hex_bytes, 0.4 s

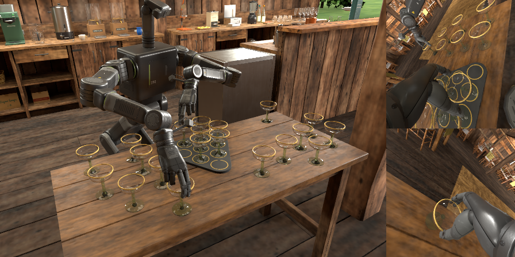R -58 566 751, 0 100 0, 46 0 -89, 79, tips 15 2 125, 23 97 125, 6 95 126, -10 40 60, -21 39 54. L -48 537 1232, 2 100 -2, 26 2 96, 96, tips 16 12 123, 23 -103 125, 6 -106 125, -10 -40 64, -22 -40 57. Base. Camera 1423, -1 43 90, 100 2 0

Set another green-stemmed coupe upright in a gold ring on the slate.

8E664054880480382E53D80080080080080080080080080080280F7DB7FA80E7F2530AD679C7DE82573100080080080080080080080080080080080480E809801814800800800
